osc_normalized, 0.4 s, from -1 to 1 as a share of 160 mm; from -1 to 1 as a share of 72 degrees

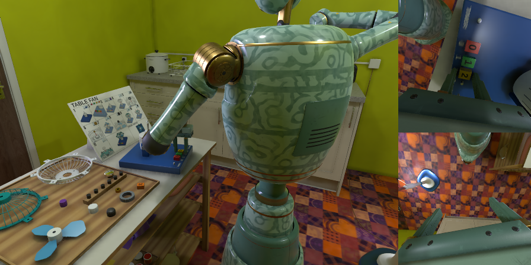R 234 -400 402, 0 0 -100, 57 82 1, 110. L 376 215 56, 0 -1 -100, 63 77 -1, 37. Base. Camera -585 618 573, 82 -42 -38, -46 -89 0

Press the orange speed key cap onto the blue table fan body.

[0.000, 0.000, 0.000, 0.000, 0.000, 0.000, -1.00, -0.006, 0.005, 0.101, 0.000, 0.000, 0.000, 0.33, 0.000, 0.000, 0.000]
